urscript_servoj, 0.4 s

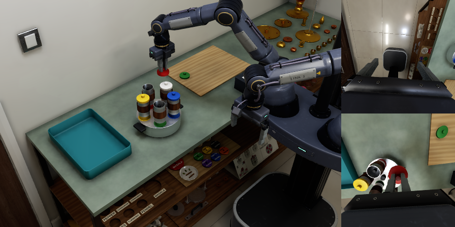R joints 17 29 -54 76 16 68 25, 329 -616 1045, 0 0 -100, -100 3 0, 14. L joints -41 37 -4 79 -14 77 41, 445 -33 1129, 0 0 -100, 0 -100 0, 110. Torso joints 576. Base. Camera 1230 483 2011, -49 -57 -66, -75 66 -2
servoj([0.2978, 0.5094, -0.9485, 1.3232, 0.2734, 1.1841, 0.4289]) # right
rq_move(222) # right
servoj([-0.7082, 0.6477, -0.0783, 1.3784, -0.2386, 1.3372, 0.7220]) # left
rq_move(0) # left
set_torso([0.576])
set_base([0.000, 0.000, 0.0000])

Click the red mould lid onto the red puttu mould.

servoj([0.3240, 0.6621, -0.8901, 1.0285, 0.3253, 1.3408, 0.5633]) # right
rq_move(255) # right
servoj([-0.7087, 0.6467, -0.0782, 1.3798, -0.2385, 1.3371, 0.7225]) # left
set_base([0.000, 0.000, -0.0003])
